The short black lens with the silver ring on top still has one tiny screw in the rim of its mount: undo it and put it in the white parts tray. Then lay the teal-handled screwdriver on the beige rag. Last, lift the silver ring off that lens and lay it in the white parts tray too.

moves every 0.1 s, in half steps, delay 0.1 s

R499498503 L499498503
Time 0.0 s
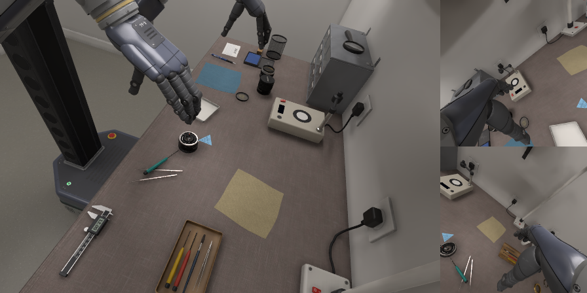C548 R488567336500600500595500469096t515488623i521606624m504606625r487607622l472604602e405562319 L533574424500600500405500532096t515512623i521394624m504394625r487393622l472396602e453573425

Rm500498500
Ri498500500m500481499r500489501l500498501
Ri496500500m500456485r500458494l502476507
Ri495500500m502446462r502437467l506446496
Rm502461457r503451448l507440468
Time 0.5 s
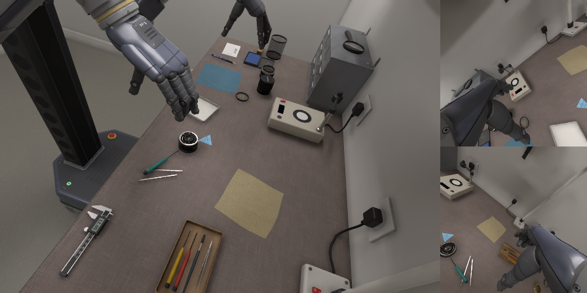C548 R488567336500600500595500469079t515488623i517606624m504559608r488560612l474574609e405562319 L533574424500600500405500532096t515512623i521394624m504394625r487393622l472396602e453573425

Ri498500500m502484471l505464455
Rl501490466
Rm500499494l500501485
Rt500501500i500499500m500500495r500501495
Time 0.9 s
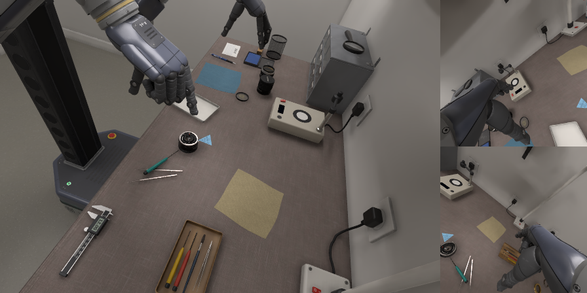C548 R488567336500600500595500469072t515488623i515605624m506543578r490539570l478538562e405562319 L533574424500600500405500532096t515512623i521394624m504394625r487393622l472396602e453573425

R496512511500504500500t500509501i500491501l500501497 L497500503
R491534519500508500500t500514501i500488501
R489558529500512500500t500514499i500485495
R488574536500516500500t500512493i500486489
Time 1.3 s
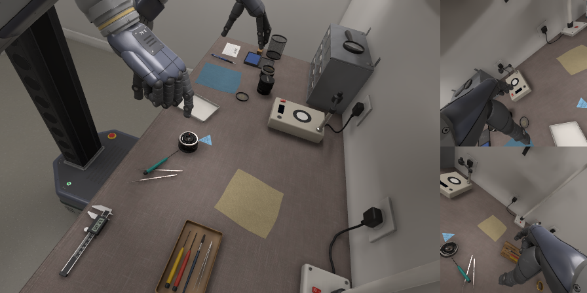C548 R487575340500600501593500463050t515502624i515591624m506544574r490540566l478539560e404567319 L533574424500600500405500532096t515512623i521394624m504394625r487393622l472396602e453573425

R487580539498518501500t500513485i500487484e491542504
R486582542498520501500t501510485i501489488e497540508
R486582542500520500500t501511489i501490494e498544510
R486582542500518500500t501511496i501491499e498542510
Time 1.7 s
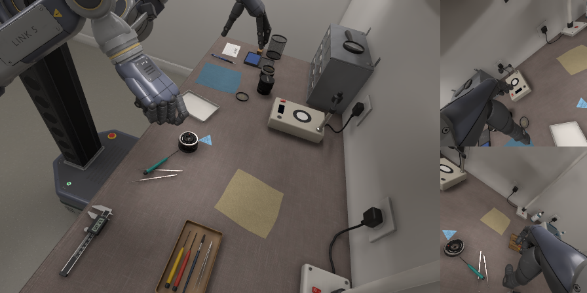C548 R484593348500600500587500450027t516517608i516574608m506544574r490540566l478539559e403576321 L533574424500600500405500532096t515512623i521394624m504394625r487393622l472396602e453573425

R485584540500518500500t501508499i501495500
R487584539500518500500t500502500i500497500
R489582534500514500500
R491580524500510500500t500500499e492540517
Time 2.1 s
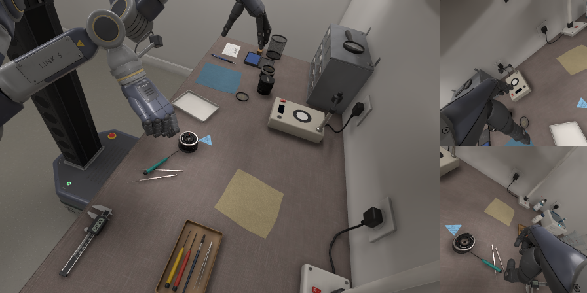C548 R482612356500600500580500439018t517523607i517568608m506544574r490540566l478539559e403587324 L533574424500600500405500532096t515512623i521394624m504394625r487393622l472396602e453573425

R495572513t500499499i500498499e486532513
R496558506t500503499i501495498m500500498r500500498l501500499e485526511
R499542503t500501500i500499500m501500500r500500499l501500500e486520508
R499532503t500504499i500497499m500500499r500500499l500500499e493514508
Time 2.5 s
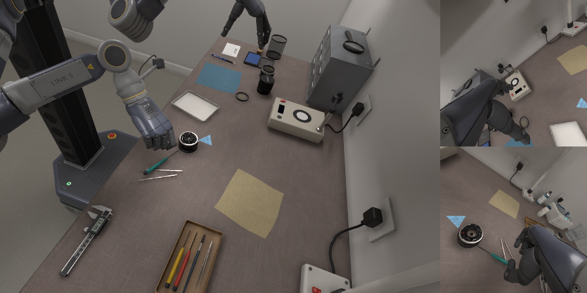C548 R481626357500600501578500438014t517525606i518565607m506543573r490540565l479539559e399593327 L533574424500600500405500532096t515512623i521394624m504394625r487393622l472396602e453573425

R499520503t500501501i499503501m500500501r500500501l500500501
hold
L499498503
R498498501i500501500
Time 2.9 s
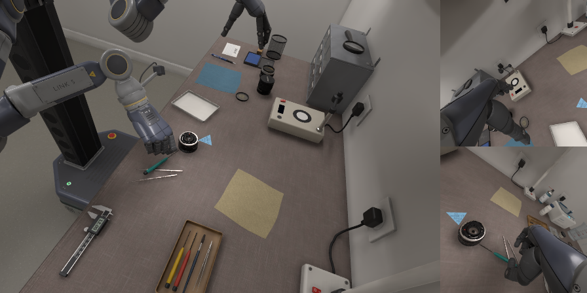C548 R481628357500600500578500438015t517526607i517568608m506543574r490540566l479539560e398594327 L533574424500600500405500532096t515512623i521394624m504394625r487393622l472396602e453573425

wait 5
R498496505
hold
hold
R499502503t501501499i500499500
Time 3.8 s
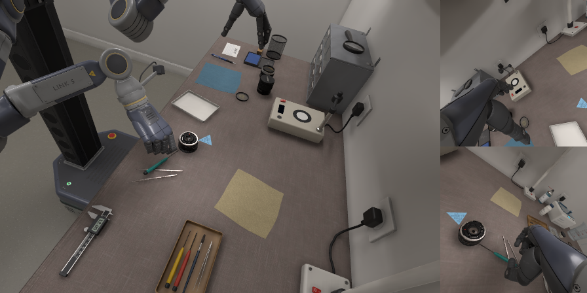C548 R481628358500600500578500438015t517526607i517568608m506543574r490540566l479539560e398594327 L533574424500600500405500532096t515512623i521394624m504394625r487393622l472396602e453573425

R500520504t500502499
R502540505t501505498i501496498m500500498r500500498l500500498
R502546505497498499500t500501500i500499500m500500501r499500500l500500499
R501542506t500503499i500496499m500500499r500500499l500500499e493512508
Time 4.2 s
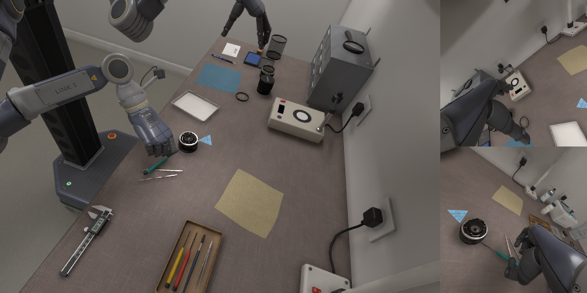C548 R481634358500600500578500438010t517529605i518566607m506543573r490540565l479539559e397597329 L533574424500600500405500532096t515512623i521394624m504394625r487393622l472396602e453573425

R501534506t500497501i500501501m500500501r500500501l500500501e495506504
R500526504t500498501i500501501
R499520503
R499516503
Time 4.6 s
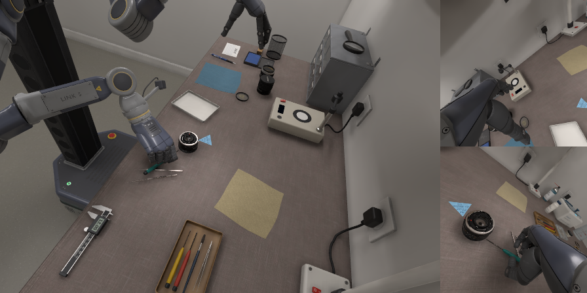C548 R482642359500600499579499439012t517528606i518566608m506543574r490540566l478539559e396599330 L533574424500600500405500532096t515512623i521394624m504394625r487393622l472396602e453573425

R498510501
R498508501
R499506503
R499504503
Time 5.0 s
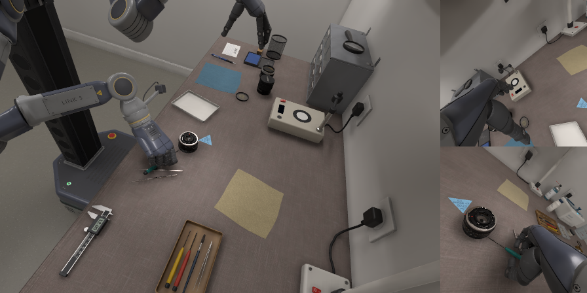C548 R482644358500600499579499438012t517527607i518566608m506543574r490540566l478539559e395600331 L533574424500600500405500532096t515512623i521394624m504394625r487393622l472396602e453573425

R499502503
hold
hold
R499502503
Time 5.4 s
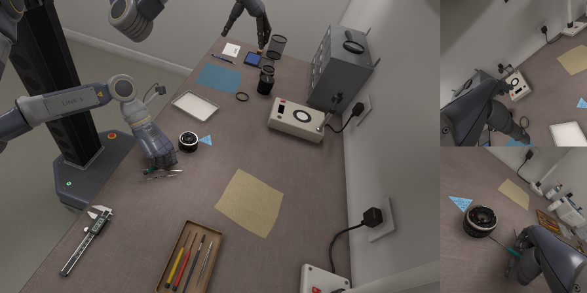C548 R482645359500600499579499439012t517527607i518566608m506543574r490540566l478539559e395600331 L533574424500600500405500532096t515512623i521394624m504394625r487393622l472396602e453573425

R499506503
hold
hold
hold
R498502501
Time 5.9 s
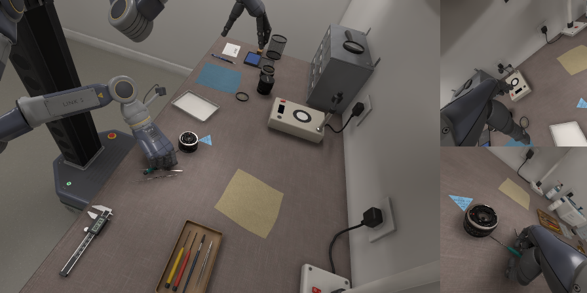C548 R482646359500600499579499438012t517527607i518566608m506543574r490540566l478539559e395601331 L533574424500600500405500532096t515512623i521394624m504394625r487393622l472396602e453573425

R498506501
hold
hold
hold
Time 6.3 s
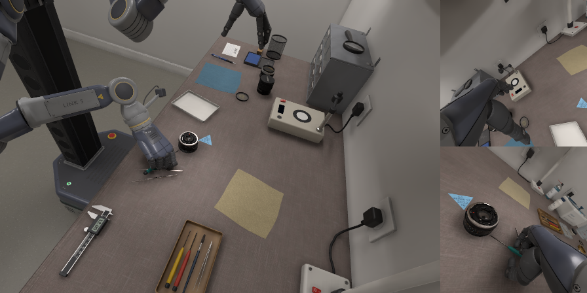C548 R482647358500600499579499438012t517527607i518566608m506543574r490540566l478539559e394601331 L533574424500600500405500532096t515512623i521394624m504394625r487393622l472396602e453573425

R499502503
R499506503
hold
hold
hold
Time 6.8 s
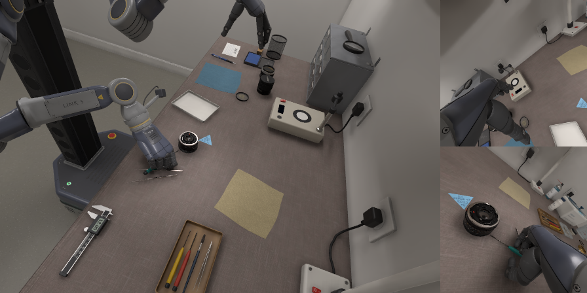C548 R482647358501600499579499438012t517527606i518566607m506543574r490540566l478539559e394601332 L533574424500600500405500532096t515512623i521394624m504394625r487393622l472396602e453573425

R499498503
R499494503t500501500
R501494497
R504494494t500503500i500497500
R500496491t500504499i500496499r500500499
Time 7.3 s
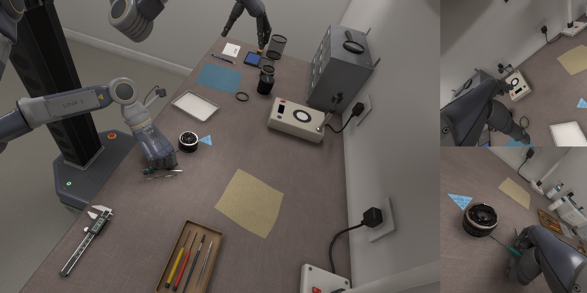C548 R482647358500600499579499438011t517529606i518566608m506543574r490540566l478539559e395601331 L533574424500600500405500532096t515512623i521394624m504394625r487393622l472396602e453573425

R495498494t500502500i500497500r500501500
Rt501503498i501496498m500500499r500500499l501500499
Rt500500501i500500501m500500501r500500501l501500500
Rt500501499i500497499m500500499r500500499
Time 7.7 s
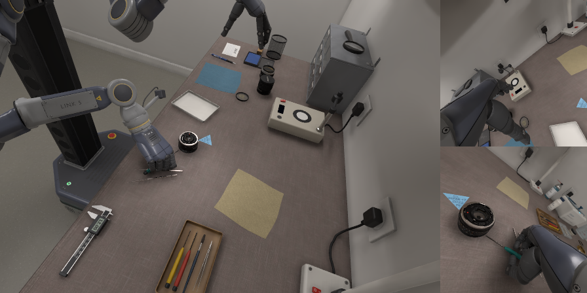C548 R482647356500600499579499438006t518532606i518562608m506543574r490540566l479539559e393600331 L533574424500600500405500532096t515512623i521394624m504394625r487393622l472396602e453573425

Rt500501501i500498501m500500501r500500501
Rt500504500i501495500
Rt500504501
Ri501495500
Rt500502500i500495500
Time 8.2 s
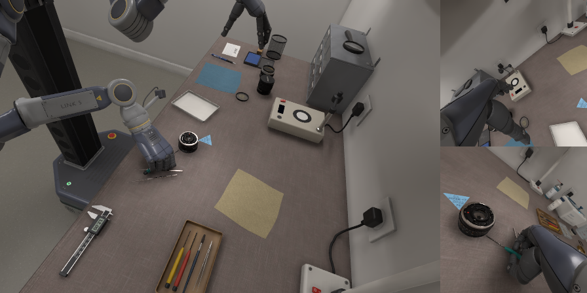C548 R482647356500600499579499439000t518536606i519557608m506543574r490540566l479539559e393601331 L533574424500600500405500532096t515512623i521394624m504394625r487393622l472396602e453573425

Rt500499499i500498499
Rt500502498i500497498m500500498r500500498l500500499
Rt501504498i501496498l500500498
Rm500500498r500500498
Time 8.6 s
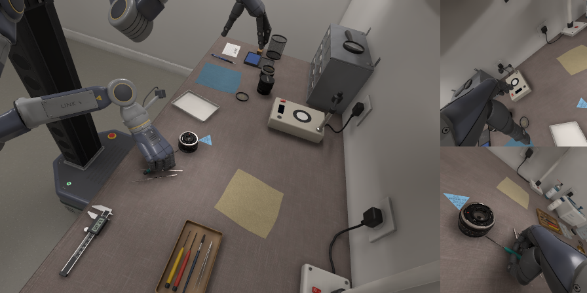C548 R482646357500600499579499439000t518535606i519555607m506543573r490540565l479539559e393600331 L533574424500600500405500532096t515512623i521394624m504394625r487393622l472396602e453573425

Rm500500498r500501498
hold
Rt500504498
hold
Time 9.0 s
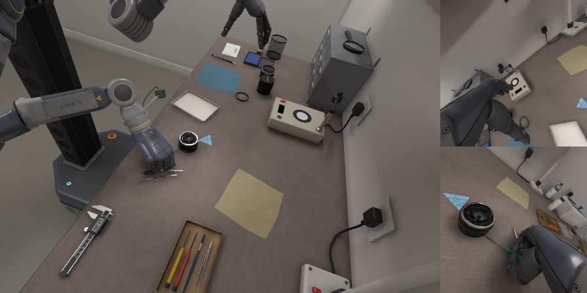C548 R482646356500600499579499438000t518536606i519555608m507543571r490541563l479539558e393600331 L533574424500600500405500532096t515512623i521394624m504394625r487393622l472396602e453573425

hold
R498492501
R498484501
R499480503
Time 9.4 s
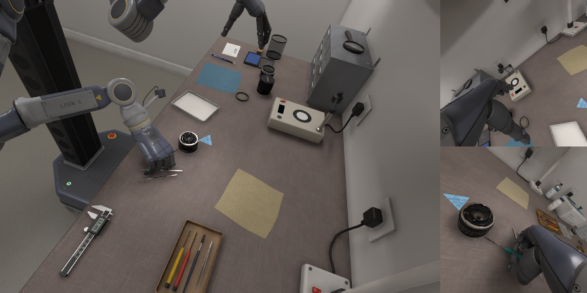C548 R482645356500600499579499438000t518536606i519555608m507543571r490541563l479539558e393600331 L533574424500600500405500532096t515512623i521394624m504394625r487393622l472396602e453573425

R499480503t501505498i501495497m500500499l500500499e509488491
R499476503
R499470503
R499464503t501506497i501493496m500500499r500500499l500501499
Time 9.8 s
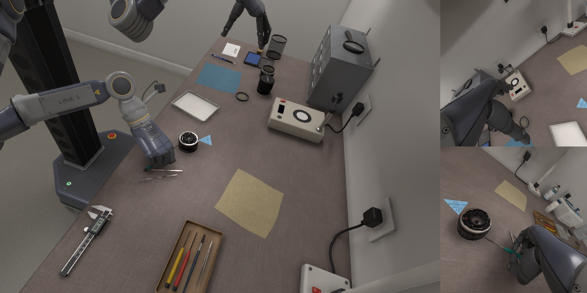C548 R482640357501600499579499439000t518536606i519555608m507543570r490541563l479539557e395598329 L533574424500600500405500532096t515512623i521394624m504394625r487393622l472396602e453573425

R498460501
R499454503t501508497i501492496r500500498
R499452503e517478490
R499468503t501509496i501491495m500501499l500500499
